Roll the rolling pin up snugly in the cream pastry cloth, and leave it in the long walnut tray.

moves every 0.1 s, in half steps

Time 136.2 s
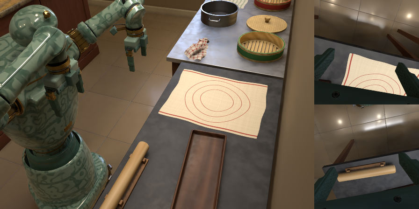C541 R425641420501600500536500593110e386608364 L474658500499600500536500593110e466619570

R498500500500500500497 L498500500500500500494
R508510494500510500500 L500506500500510500500
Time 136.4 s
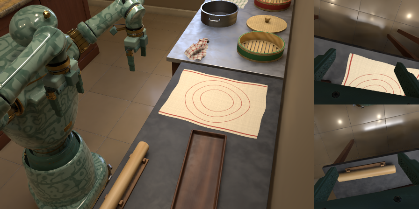C541 R425641420501600500536500593107e386608364 L474658500499600500537500593104e466619570

R521526485500526500497 L500514502500526500492
R531538478500536500500 L502520502500536500500
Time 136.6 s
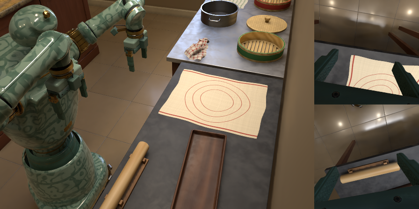C541 R428645418501600500547500588104e387610363 L474660500499600500547500588097e467620570

R533540476500540500500 L502522502500538500494
R531538476500540500500 L500522502500538500500
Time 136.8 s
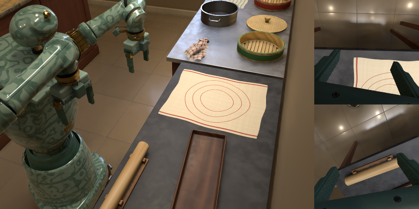C541 R431648416500600500556500583104e388612362 L474662500499600500556500583091e468623570

R531540476500540500495 L500522502500538498493
R533540476498540498500 L502524502500538500500
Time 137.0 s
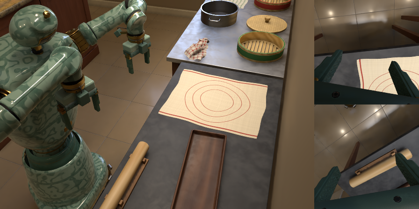C541 R435654413500600500570500571099e389615361 L474665500500600500570500572084e469626570

R533540476498540498497 L502524502500540500494
R533540478500538500500 L500522502500540500500
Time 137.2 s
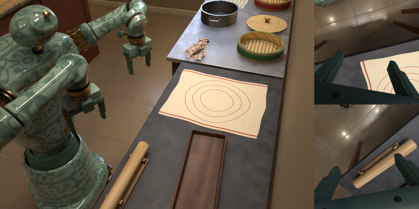C541 R439658410500600500580500560096e390618360 L475668501499600500580500560078e470629571

R531540478500538500500 L500522502500538498494
R531540476500540498500 L502522502500536498500
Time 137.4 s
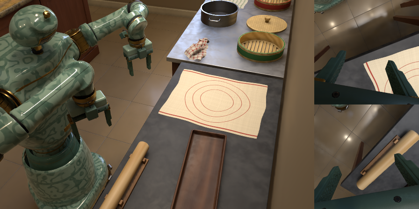C541 R442662408500600500588500547096e392620359 L475670501500600500588500548072e470631571

R533538476500540498495 L502522502500538500493
R533538476500538500500 L502522500500538500500
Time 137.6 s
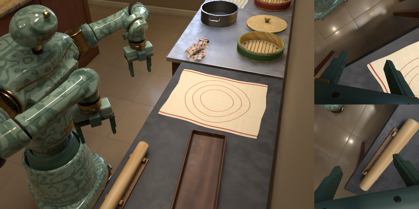C541 R446666405500600500594500534091e393623358 L475673501500600500593500536065e471634571

R533540476498538500497 L500524502500538500494e508536498
R531540476498538498500 L500524502500538500500
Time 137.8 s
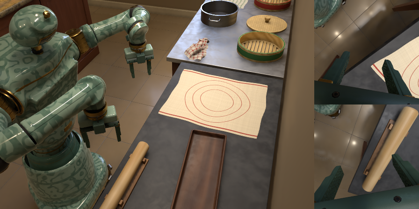C541 R449671402500600500598500520088e394626358 L475675501500600500598500522059e472638571

R531538478500538498497 L502522502500538500493
R531540478500540500500 L500522502500538500500
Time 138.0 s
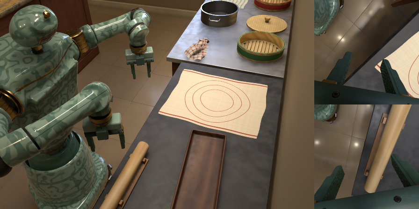C541 R453675400500600500600500506085e395628358 L476678501500600500600500508052e472641571

R533540478500540500500 L500522502500538500494
R533540476500540498500 L502524502500538498500
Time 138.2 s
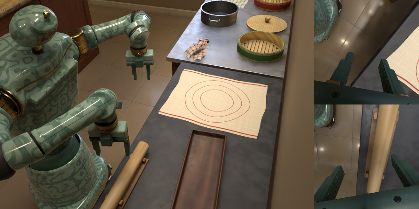C541 R455678398499600500600501495085e397631358 L476680501499600500600501497046e472644571

R533540476498540498495 L502522502500538498494
R531540476498538500500 L500522500500538500500
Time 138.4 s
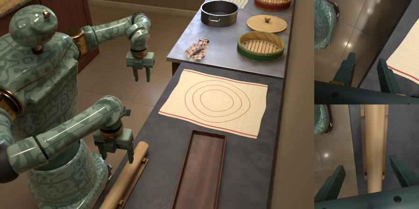C541 R460684395500600500597500476080e398634358 L476683501500600500598500480040e473647571

R531538478500538500500 L500522502500538500500
R523528483500528498500 L500516502500528500500
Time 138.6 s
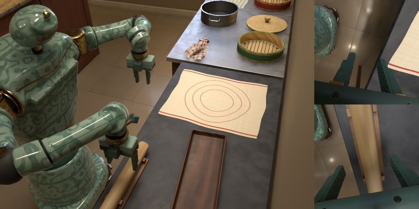C541 R463688393499600500593501463080e400636359 L476685502500600500594500466040e473650571

R510514491500514498500 L500508500500514500500
hold
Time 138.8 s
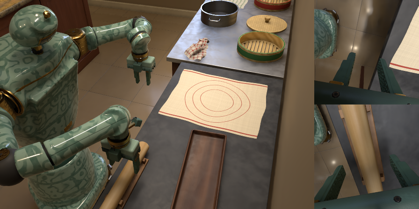C541 R464689392500600500592500460080e401638359 L476686501500600500593500463040e473651571

L498498500
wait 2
R498498502
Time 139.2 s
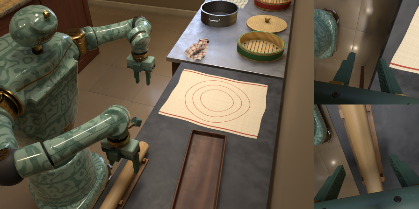C541 R464689392500600500592500461080e401638359 L476686501500600500593500463040e473651571

R498496502 L498498502
hold
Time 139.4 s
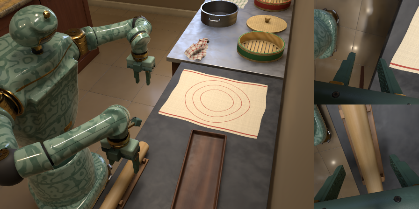C541 R464689392500600500592500461080e401638359 L476686502500600500593500463040e473651571

L498498500
hold
hold
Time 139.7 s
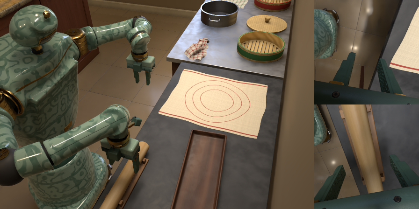C541 R464689392500600500592500461080e401638359 L476685501500600500593500463040e473651571

R498544500
R496586500
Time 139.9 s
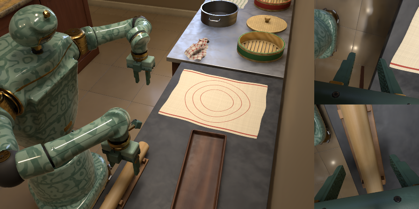C541 R464692392500600500592500461080e401639358 L476685502500600500593500463040e473651571

R498588498
R498560500
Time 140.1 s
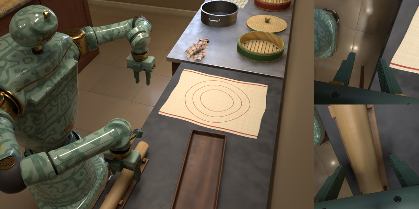C541 R463702392500600500592500461080e401645358 L476686501500600500593500463040e473651571

R498528502
R498508502
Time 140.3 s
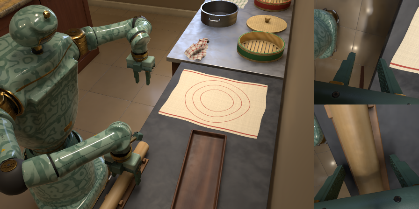C541 R463706392500600500592500461080e401647358 L476685502500600500593500463040e473651571

hold
R498498500500500500460
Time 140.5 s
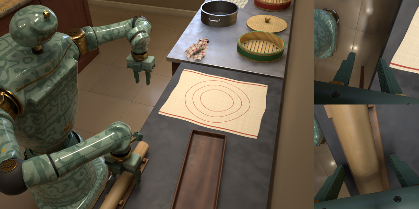C541 R463706392500600500592500461079e401647358 L476685501500600500593500463040e473651571

R500498500500500500460
R500498500500500500460
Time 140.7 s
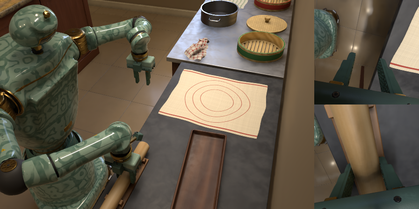C541 R463706392500600500592500461044e401647358 L476685502500600500593500463040e473651571

R500498500500500500490
R500496500500500500490
R498480500500500500490
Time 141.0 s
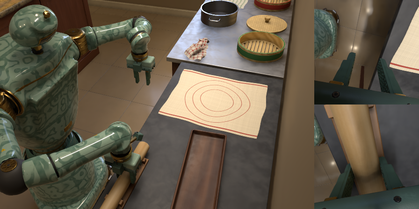C541 R463706392500600500592500461044e401647358 L476686501500600500593500463040e473651571

R498456500
R498426502
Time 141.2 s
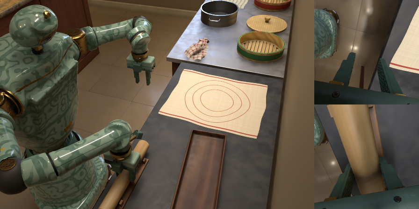C541 R463702392500600500592500461044e401645358 L476686501500600500593500463040e473651571

R498412502
R500438502
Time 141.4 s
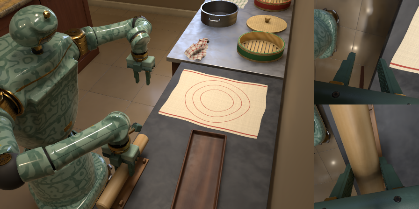C541 R463693392500600500592500461044e400640358 L476685501500600500593500463040e473651571

hold
hold
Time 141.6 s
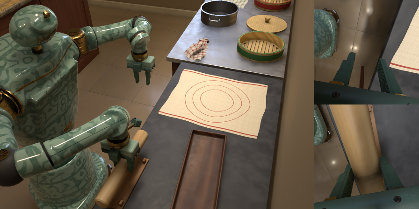C541 R463690392500600500592500461044e400638359 L476685502500600500593500463040e473651571

hold
R498496500
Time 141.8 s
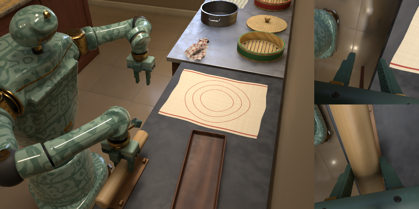C541 R463690392500600500592500461044e401638358 L476686501500600500593500463040e473651571

B501504500
B504512499
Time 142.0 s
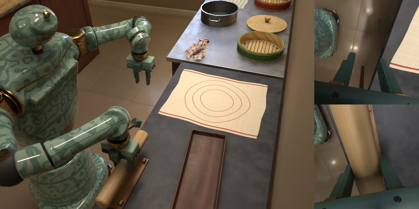C541 R463690392500600500592500461044e401638359 L476685502500600500593500463040e473651571

B507521498
B510528498
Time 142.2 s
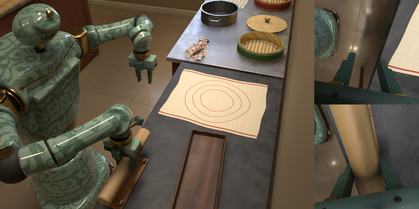C541 R465690394500600500592500460044e403638362 L478685504500600500593500463040e476651574

B512535498
B515543497
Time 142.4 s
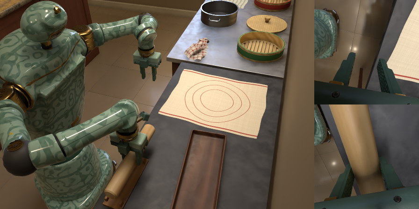C541 R469690399500600500592500460044e408638368 L483685509500600500593500463040e481651580

B517549496
B519553496
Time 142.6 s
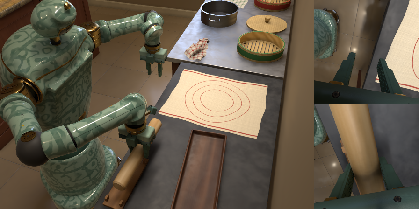C541 R475690406500600500592500460044e414638376 L489685516500600500593500463040e489651587

B520558496
B520559496
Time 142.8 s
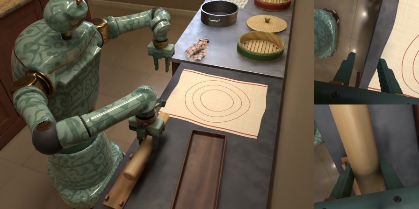C541 R485690417500600500591500459044e422638385 L500686526500600500592500462040e497651596

B521562496
B521560496
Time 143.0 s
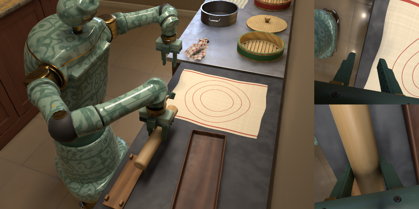C541 R494690428500600500591500459044e430638395 L509686537500600500592500461040e507651606

B521559496
B520557496
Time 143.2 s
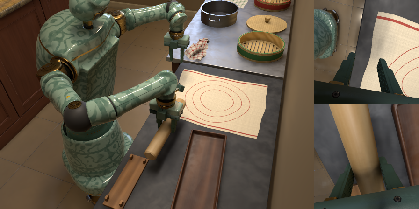C541 R502690437500600500591500458044e438638405 L518686546500600500592500461040e517651615

B518553496
B517549496
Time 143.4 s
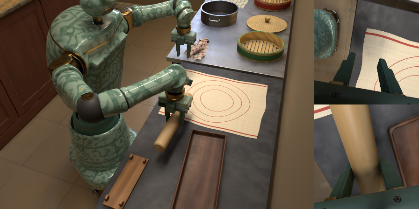C541 R510690445500600500591500457044e445638414 L526686554499600500592500460040e525651624

B514542497
B512535498
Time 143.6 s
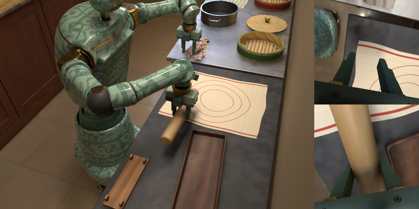C541 R514690451500600500590500457044e451638421 L531686559499600500592500460040e532651630

B510528498
B507519499
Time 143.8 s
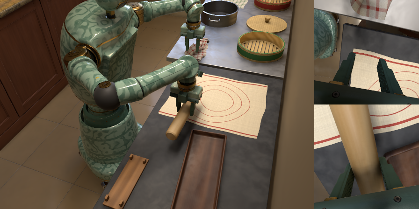C541 R520690457500600500590500457044e455638425 L537686565499600500591500460040e537651635

B504511499
hold
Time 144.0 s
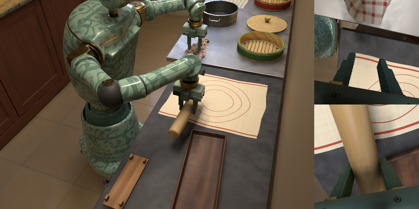C541 R522690459500600500590500457044e457638427 L539686567499600500591500459040e539651637

hold
hold
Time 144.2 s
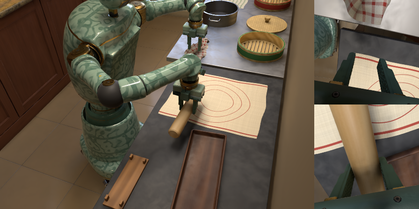C541 R521690458500600500590500457044e457638428 L539685567500600500591500459040e539651637

hold
R509500544
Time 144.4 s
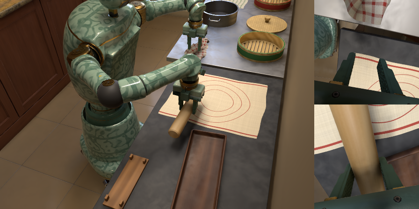C541 R522690458500600500590500457044e457638428 L539686567500600500591500459040e539651637

R515504585500498500500
R520508607498496500500
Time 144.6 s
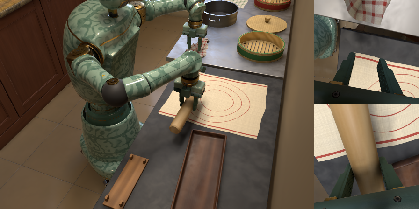C541 R523691467500600500590500457044e462639431 L539685567500600500591500459040e539651637

R520510607500496500500
R520512609
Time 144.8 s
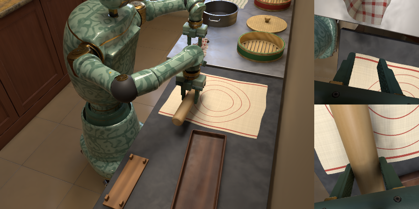C541 R526692478499600499591500458044e469639436 L539686567500600500591500459040e539651637

R520512607500498498500
R520514607500498498500
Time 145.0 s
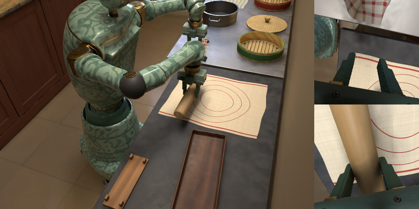C541 R528694489500600499591500458044e475640442 L539686567500600500591500459040e539651636

R518520605
R515534587
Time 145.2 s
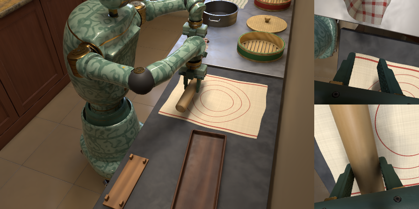C541 R530696500500600499591500459044e481642449 L539686567500600500591500459040e539651636

R512548567
R506554536
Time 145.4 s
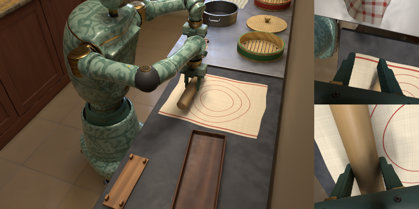C541 R532701508500600500591500459044e485645454 L539686567500600500591500459040e539651636

R501550510
R500530498
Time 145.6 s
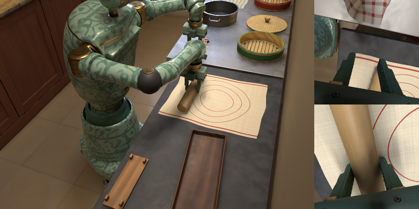C541 R532707510500600500591500459044e486649455 L539686567500600500591500459040e539651636

hold
hold
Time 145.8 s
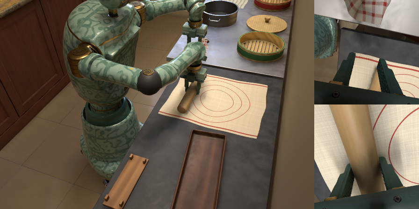C541 R532708510500600500591500459044e486649455 L539685567500600500591500459040e539651637

hold
R498504500500500500518
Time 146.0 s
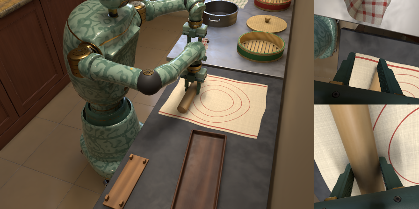C541 R532708510500600500591500459044e486649455 L539685567500600500591500459040e539651637

hold
hold
